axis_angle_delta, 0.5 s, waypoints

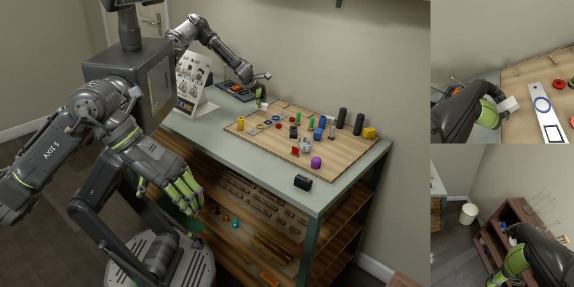R 315 -462 358, 0 0 -100, 100 0 0, 96, tips 15 -12 123, 21 106 124, 4 106 125, -13 107 122, -28 104 102. L 344 551 67, 18 -4 -98, -22 -98 0, 18, tips 16 -32 124, 22 -65 125, 5 -64 125, -10 -40 60, -21 -39 55. Base. Camera 537 -904 801, -23 80 -55, 96 27 -1

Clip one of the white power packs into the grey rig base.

right position: -0.1 0.0 0.0
left position: -8.1 8.9 8.5; rotation: -0.02 0.01 1.00 18.8; gripper: 0.3; thumb: 0.5 -3.6 -1.8; index: -0.2 2.1 -0.8; middle: 0.0 1.9 -0.9; ring: 0.0 -0.1 -0.3; little: 0.0 -0.1 -0.3
base: 0.0 0.0 0.0
